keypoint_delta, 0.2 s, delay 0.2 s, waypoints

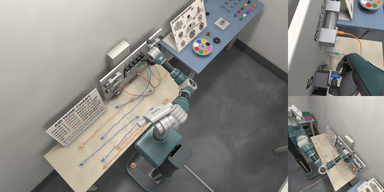R 69 1482 915, -64 77 3, 70 56 44, 11, tips 18 28 107, 17 66 108, 7 43 73, -10 41 64, -21 39 59. Base. Camera 1702, 4 92 39, 100 -4 0

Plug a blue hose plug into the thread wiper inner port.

R542476470504503501498498497t499501499i500499500m500501500r500500502l500500501 B500500499
